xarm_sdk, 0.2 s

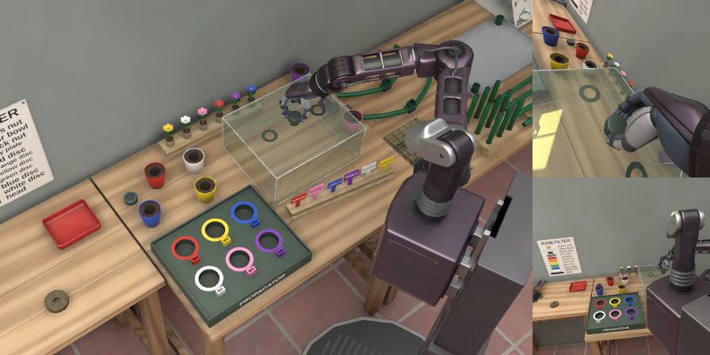R 483 -293 163, -1 12 -99, 100 7 0, 28, tips 13 17 104, 20 58 105, 5 58 105, -8 34 49, -18 33 44. Base. Camera -11 826 1511, 27 -54 -80, -87 -49 3
arm.set_servo_cartesian([483.1, -292.7, 162.6, -180.0, -6.9, 93.9])
arm.set_gripper_position(300)
arm.move_thumb(12.7, 16.9, 104.5)
arm.move_index(20.5, 57.9, 105.3)
arm.move_middle(5.5, 58.0, 104.7)
arm.move_ring(-8.2, 33.6, 49.4)
arm.move_little(-17.9, 33.3, 44.3)
base.move(0.0, 0.0, 0.0)

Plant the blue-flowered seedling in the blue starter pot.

arm.set_servo_cartesian([482.8, -292.4, 163.4, -179.9, -6.9, 94.0])
arm.set_gripper_position(140)
arm.move_thumb(14.6, 33.1, 100.5)
arm.move_index(19.3, 48.5, 102.6)
arm.move_middle(5.3, 49.5, 102.1)
arm.move_ring(-8.2, 34.6, 48.0)
arm.move_little(-17.7, 33.3, 43.9)
